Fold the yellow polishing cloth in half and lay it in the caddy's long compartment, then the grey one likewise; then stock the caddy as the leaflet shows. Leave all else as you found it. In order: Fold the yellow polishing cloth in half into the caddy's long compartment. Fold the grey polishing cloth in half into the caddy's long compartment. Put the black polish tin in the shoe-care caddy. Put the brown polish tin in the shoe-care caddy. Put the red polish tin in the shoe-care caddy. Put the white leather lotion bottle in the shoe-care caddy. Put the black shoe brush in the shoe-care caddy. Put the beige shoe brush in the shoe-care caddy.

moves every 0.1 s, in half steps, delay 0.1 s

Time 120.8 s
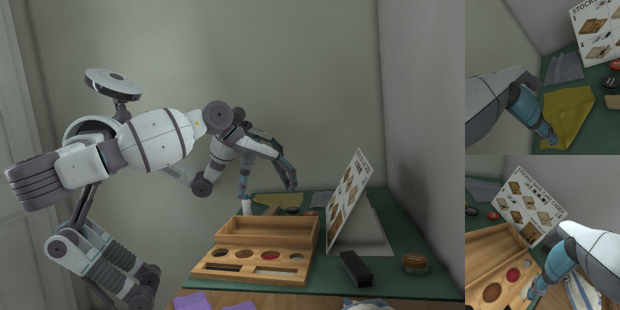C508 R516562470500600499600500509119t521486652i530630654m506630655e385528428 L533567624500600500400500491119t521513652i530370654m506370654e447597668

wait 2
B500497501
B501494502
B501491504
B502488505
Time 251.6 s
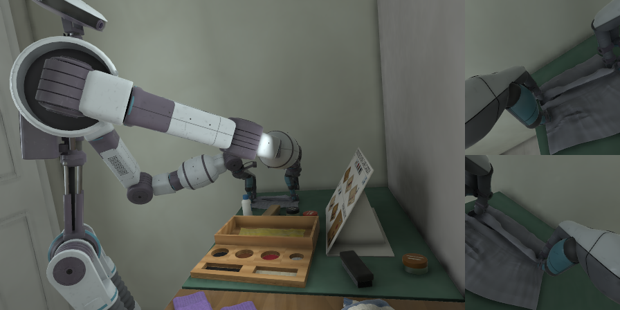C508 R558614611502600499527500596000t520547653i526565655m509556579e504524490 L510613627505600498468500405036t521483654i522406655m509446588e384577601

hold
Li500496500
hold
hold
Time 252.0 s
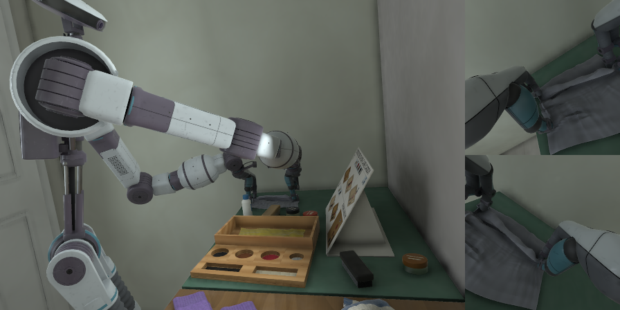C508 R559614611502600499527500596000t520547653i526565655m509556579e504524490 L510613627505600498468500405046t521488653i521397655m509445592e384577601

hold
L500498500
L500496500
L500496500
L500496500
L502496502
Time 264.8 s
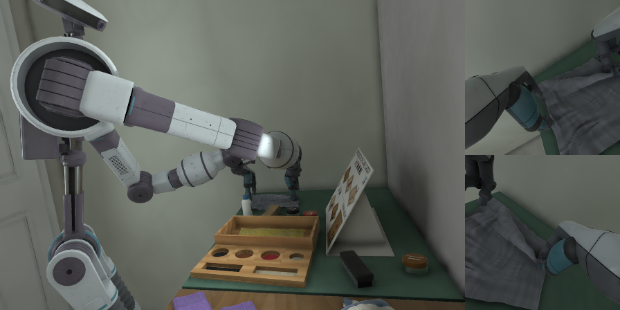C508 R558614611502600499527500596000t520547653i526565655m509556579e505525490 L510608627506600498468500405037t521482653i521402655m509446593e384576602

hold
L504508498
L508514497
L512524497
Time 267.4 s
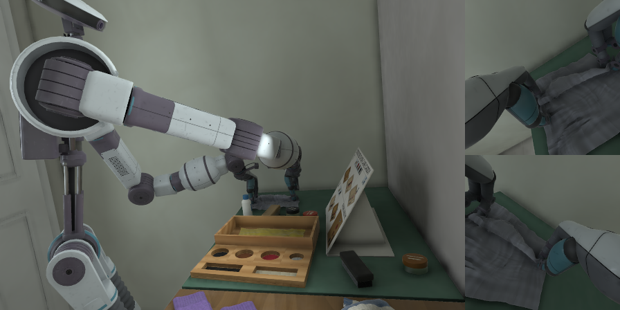C508 R558614611502600499527500596000t520547653i526565655m509556579e504525490 L512614624505600498468500405022t521473654i523416655m509446593e386578599

L497506494t501489498i502510498m500500498
L497506490t502478496i503518494m500501496
L497506488t502471493i504526491
L497504492m500500496
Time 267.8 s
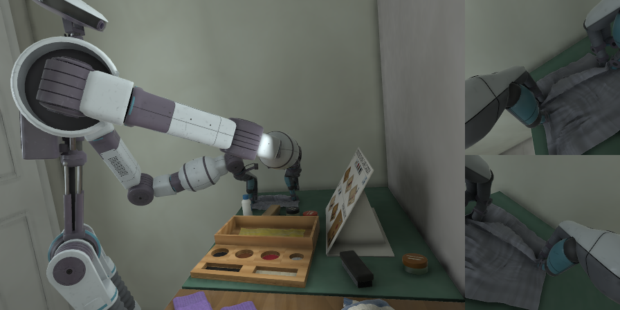C508 R558615612502600499527501596000t520547653i526565655m509556579e505525490 L511615623505600498468500405002t522461651i525429652m509446590e385578599

L499502494498500500500t501486495m500500496
L499504494t501486495i502511496m500500496
L497506492t501486495i502512496m500500496
L497508492t501485495i502513495m500500496
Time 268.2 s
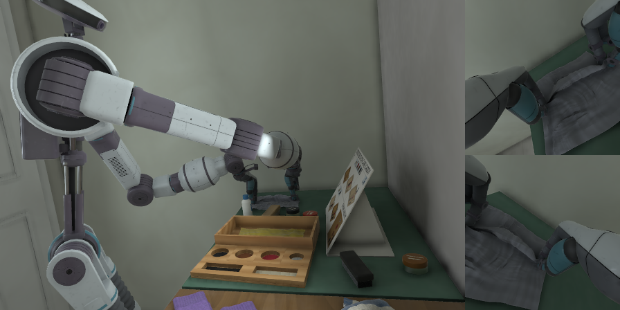C508 R558614611502600499527500596000t520547653i526565655m509556579e505525490 L511615622505600498468500405000t523453650i525434651m509446585e385579598

L497508490t501486496i502513496m500500496
Lt501488496i502511496m500500496
L497508494t501490497i502510497m500499497
Lt500492498i501508498
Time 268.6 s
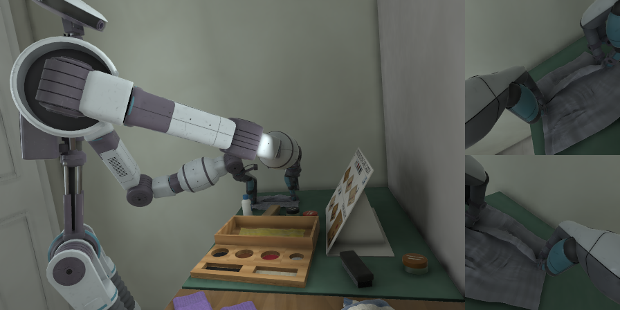C508 R558614611502600499527500596000t520547653i526565655m509556579e504525490 L511615621506600498468500405000t522453651i525433652m509446581e385579598

Lt500495499i501506499m500498498
Lt500496499i500504499
Lt500498500i500502500
Lt500495499i500505499
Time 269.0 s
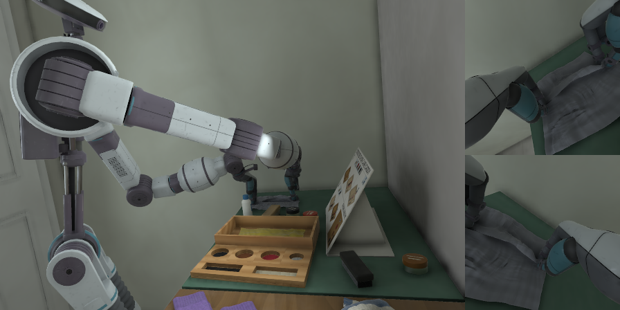C508 R558614611502600499527500596000t520547653i526565655m509556579e504525490 L511615621506600498468500405000t522453652i525433653m509444578e385579598

hold
Lt500493498i501506498
Li501507498
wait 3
Lt500492498
R500492500 L500502498
R500484500e509484493 L500490498
R500470500 L500472498i501508498
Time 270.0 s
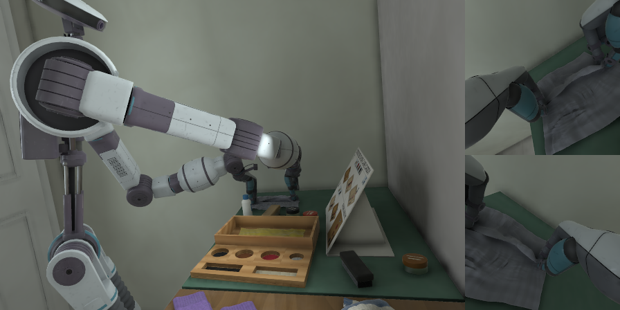C508 R558614611502600499527501596000t520547653i526565655m509556579e506524489 L511614621505600498468500405000t522453652i525434654m509444578e385579598

R498460500 L502456502
R496470498 L500462502t500491497
R496482498 L500476500t501490497i502508497
L502488500i502509497
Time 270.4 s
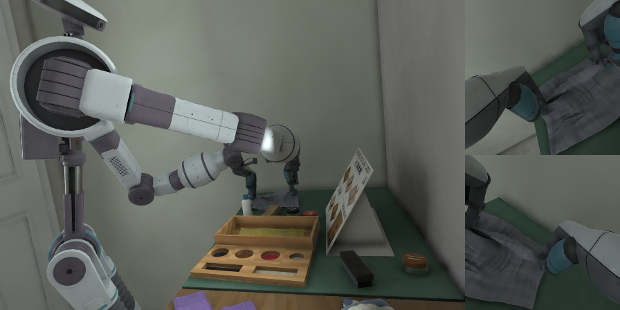C508 R558606611502600499527500596000t520547653i526565655m509556579e508520486 L511606621505600498468500405000t522453652i525434654m509444578e386578599

R500500500
L500502500i501509497
hold
hold
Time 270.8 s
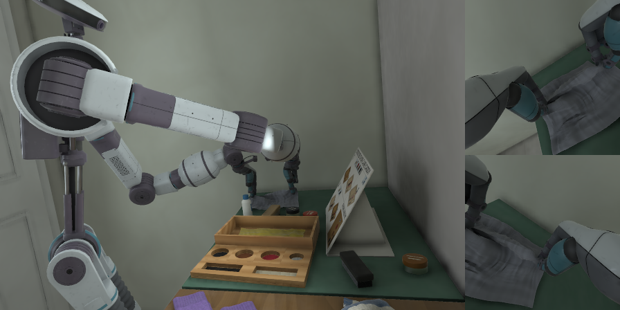C508 R558606611502600499527500596000t520547653i526565655m509556579e508520486 L511605621505600498468499405000t522453652i525434654m509444578e387578599

hold
R498508500 L500512504500498500500
R498514500 L501522508500492500500
R498516500 L499536512500486500500
R498512500 L500540514502486500500
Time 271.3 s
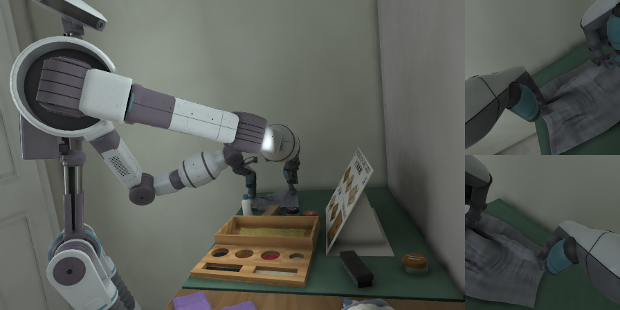C508 R557608611502600499527501596000t520547653i526565655m509556579e508521487 L511609622505600498472499404000t522453652i525434654m509444578e387579597

R498508500 L501536510502490500500e503504494
L500524504
L500512502
hold
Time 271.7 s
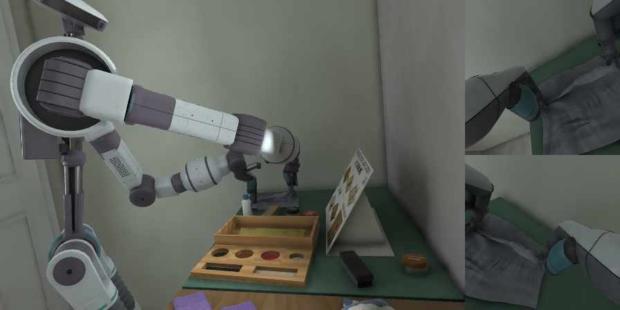C508 R557609611502600499527500596000t520547653i526565655m509556579e507522487 L511614624506600499478500402000t522453652i525435654m509444578e388579596

hold
hold
hold
hold
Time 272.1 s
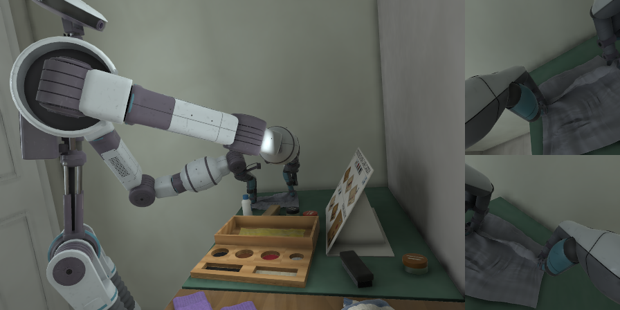C508 R557609611502600499527500596000t520547653i526565655m509556579e507522487 L511614624506600499478500402000t522453652i525435654m509444578e388579596

L498508500
L500510500
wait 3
L500512500
hold
hold
L500512498t501492498i501506498m500501502
L498512496t500502500i499496500m500501506
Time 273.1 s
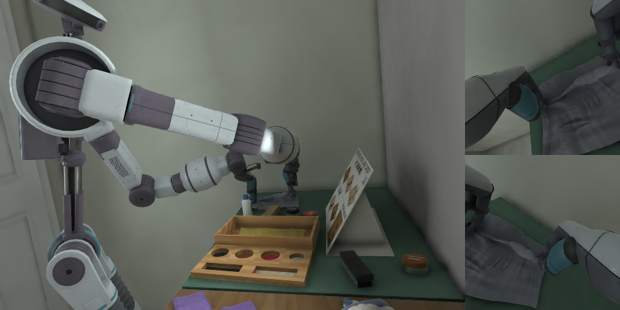C508 R557609611502600499527500596000t520547653i526565655m509556579e507522487 L511615624506600499478500402000t522453652i525434654m509444578e388579596

L497512494t500512501i498484501m500502510
L497512492t499517501i497481501m500500507
L497510490t500519502i497479501m500500505
L497510492t500519502i497480501m500500503
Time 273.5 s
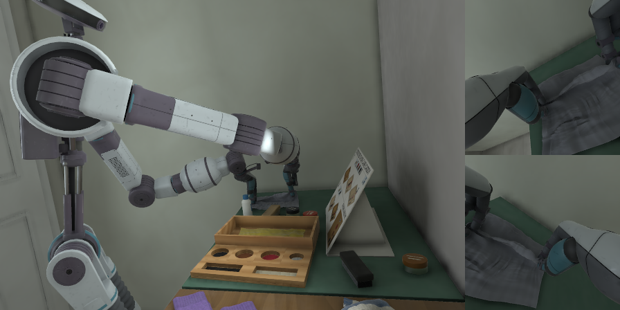C508 R557609611502600499527500596000t520547653i526565655m509556579e507522487 L511615623506600499478500402006t521461652i524423654m509445588e387580596

L497510492t500517501i498483500m500500503
L497512492t499516501i498487500m500500503
L499512490t499515501m500500503
L497510490t500500501i500498501
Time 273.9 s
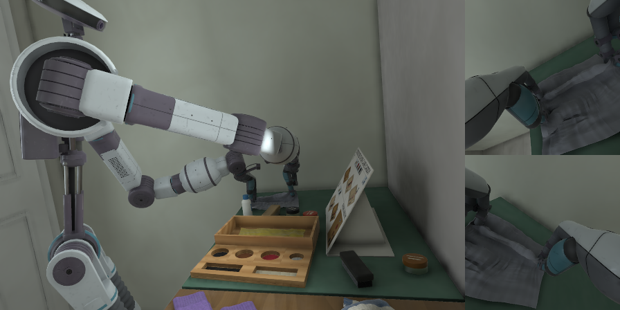C508 R557609611502600499527500596000t520547653i526565655m509556579e507522487 L511615622506600499478500402021t522468652i522410653m509446591e387580595

L497512490t501489499i501509499m500500499
L497512490t502479496i503520497m500501496
L497512492t502474493i504527494
Lt502479494i503518496m500500496
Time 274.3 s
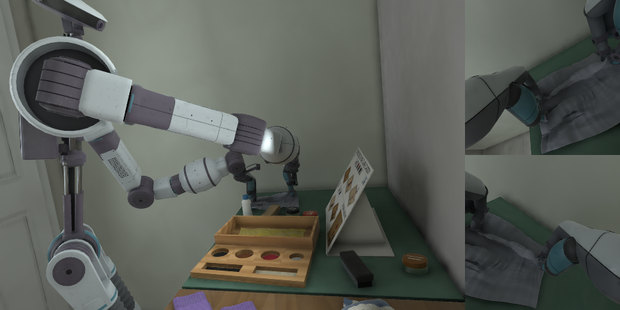C508 R557609611502600499527500596000t520547653i526565655m509556579e507522487 L510615619506600499478500402000t522455650i524425651m509446589e387580594

Lt501491498i501505499m500500496
Lt499503502i499497502m500500496
R500502500 L500506498t499505503i498494503m500500496
Lt499506503i498493503m500500496
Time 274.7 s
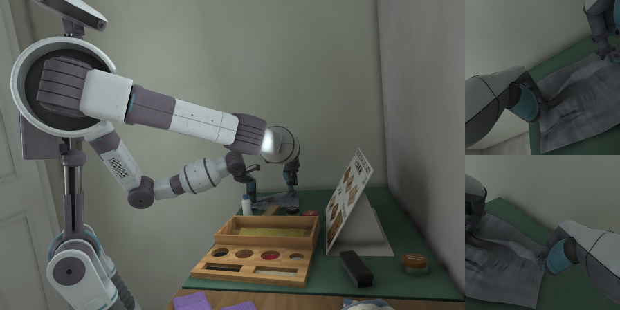C508 R557609611502600499527500596000t520547653i526565655m509556579e508521487 L510615620506600499478500402000t523448649i525429651m509446585e387580594

Li499493503m500500496
Lt500505503i499493503m500499498
L498506500t500506503i499492503m500499500
L498498500m500499503
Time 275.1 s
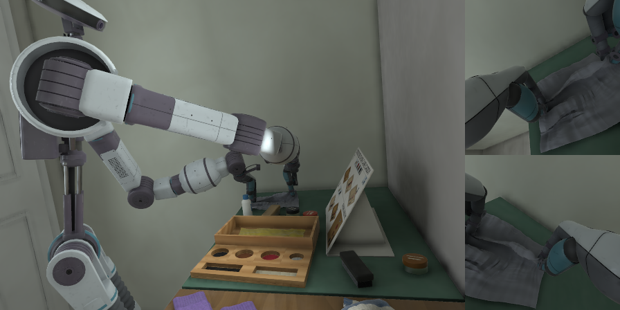C508 R557609611502600499527500596000t520547653i526565655m509556579e507522487 L510615620506600499478500402000t522450650i525428652m509446581e387580594

L498488500i499494502m500500505
L500472502t499502501m500500506
L500460502t499508501i499500501m499500508
L500466500t499510501i499498500
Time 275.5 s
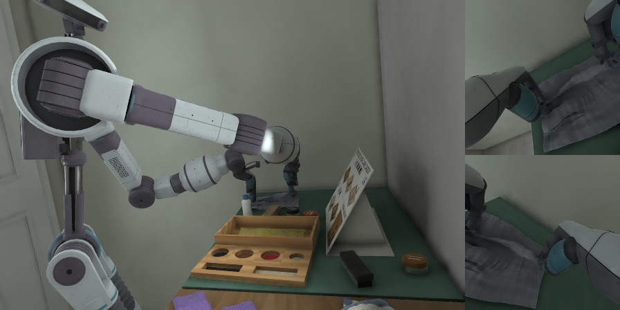C508 R557609612502600499527500596000t520547653i526565655m509556579e508521487 L510609620506600499478500402003t521456653i523421655m509446588e388580595

L500480498t500513500i499494499m500501504
Lm500500502
Li499496500m500500502
hold
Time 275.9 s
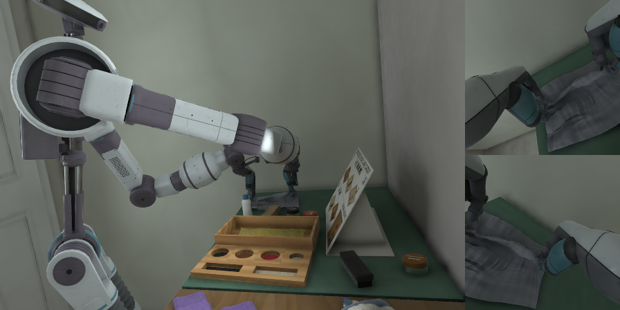C508 R557609611502600499527500596000t520547653i526565655m509556579e507521487 L510607620506600499478500402018t521468653i523415654m509446592e389579595

R500500500 L500498500
L500496500
hold
L500500500
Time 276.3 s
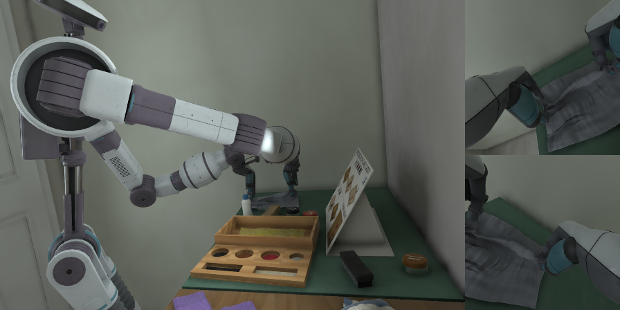C508 R557609611502600499527500596000t520547653i526565655m509556579e507521487 L510606620506600499478500402018t521469653i522415655m508446593e389579596

hold
hold
hold
L495502491500504500500t500498500i500503500
L490502483500510500500t500495500i501505500
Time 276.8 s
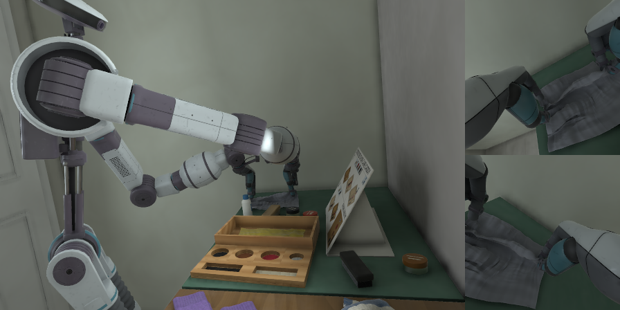C508 R557609611502600499527500596000t520547653i526565655m509556579e507521487 L510606619506600499477500403018t521469653i522415655m508446593e388579596

L487504479500514500500i501506500
L487502477500514500500t500496500i501506500
L485504478500514502500t500497500i500505500
L487508477500516500500t500497500i500505500
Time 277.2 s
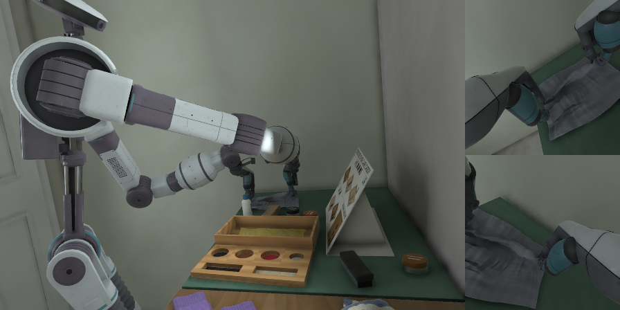C508 R557609611502600499527500596000t520547653i526565655m509556579e507521487 L508606615505600499468500405010t522464653i524422655m508446593e385580596

L492524483498512500500t500497500i501505500
L493540491498506500500t500496500i501505500
L498538496500504500500t500496500i501505500
L500528498i500505500
